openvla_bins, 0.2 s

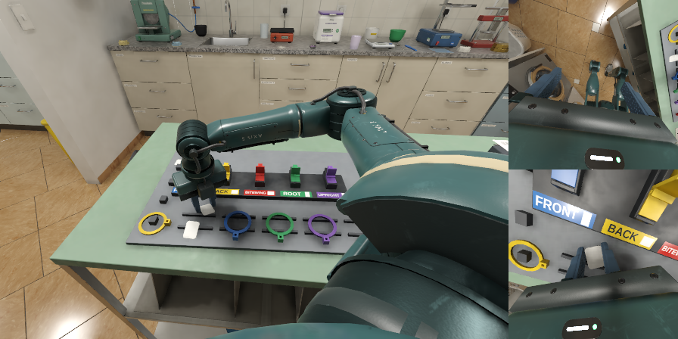R -127 89 576, -6 70 71, 87 -32 38, 29. L -378 124 128, 0 77 64, 73 -44 52, 110. Base. Head -43 40. Camera 462, 0 -77 -64

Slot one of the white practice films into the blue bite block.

127 118 122 129 131 130 0 128 128 128 128 128 128 255 128 128 128 128 128
